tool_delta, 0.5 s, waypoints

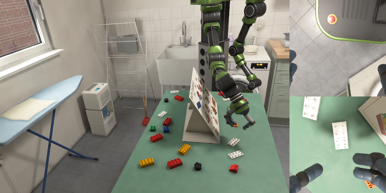R 399 666 895, 4 100 -6, -63 7 78, 42, tips 0 -30 130, 12 29 131, -12 29 131. L 849 1065 1793, 1 100 -4, -44 4 90, 126, tips 0 75 145, 12 -74 147, -12 -74 147. Base. Camera 1627, -5 44 89, 99 11 0

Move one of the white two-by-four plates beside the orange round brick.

R512512554500500498501t500500500i500500500m500500500 L500502551i500500500m500500500 B500500500
